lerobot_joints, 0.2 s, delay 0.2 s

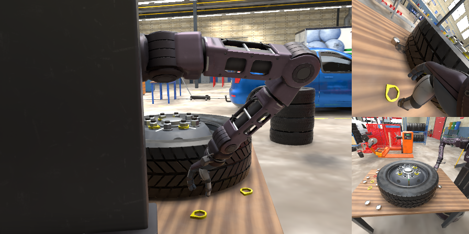R joints 69 90 -133 128 -15 -19 74, 254 -267 86, 0 0 -100, 82 57 0, 54, tips 12 6 104, 20 73 105, 6 73 105, -8 33 56, -18 33 50. Torso joints 699. Base. Camera -572 -140 463, 98 -7 -17, -8 -100 -3
{"j1.pos": 69.4, "j2.pos": 89.9, "j3.pos": -132.8, "j4.pos": 128.3, "j5.pos": -14.8, "j6.pos": -18.9, "j7.pos": 73.5, "grip.pos": 67, "thumb_x.pos": 12.4, "thumb_y.pos": 5.9, "thumb_z.pos": 104.4, "index_x.pos": 19.8, "index_y.pos": 72.6, "index_z.pos": 105.4, "middle_x.pos": 5.6, "middle_y.pos": 72.8, "middle_z.pos": 104.9, "ring_x.pos": -8.2, "ring_y.pos": 33.4, "ring_z.pos": 55.8, "little_x.pos": -18.1, "little_y.pos": 33.0, "little_z.pos": 49.6, "t1.pos": 698.6, "forward.pos": 0.0, "left.pos": 0.0, "turn_left.pos": 0.0}

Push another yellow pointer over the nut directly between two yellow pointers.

{"j1.pos": 55.7, "j2.pos": 84.8, "j3.pos": -124.2, "j4.pos": 123.5, "j5.pos": -30.5, "j6.pos": -20.9, "j7.pos": 89.4, "grip.pos": 67, "thumb_x.pos": 12.5, "thumb_y.pos": 5.8, "thumb_z.pos": 104.4, "index_x.pos": 19.8, "index_y.pos": 72.8, "index_z.pos": 105.4, "middle_x.pos": 5.6, "middle_y.pos": 72.9, "middle_z.pos": 104.9, "ring_x.pos": -8.3, "ring_y.pos": 33.4, "ring_z.pos": 55.7, "little_x.pos": -17.9, "little_y.pos": 33.1, "little_z.pos": 48.9, "t1.pos": 698.7, "forward.pos": 0.0, "left.pos": 0.0, "turn_left.pos": 0.0}
